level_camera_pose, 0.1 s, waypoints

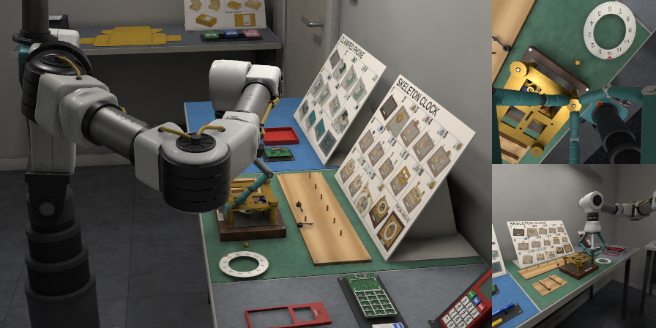R -35 634 1247, -1 100 0, -97 -1 -23, 16, tips 0 -14 166, 13 7 167, -12 8 167. Camera 683, 0 38 92, 100 1 0
R491658562499600500403499477016t500500500i500500500m500500500

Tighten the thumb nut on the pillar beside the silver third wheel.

R491658561500600500400500501002t500519488i475486482m523485483
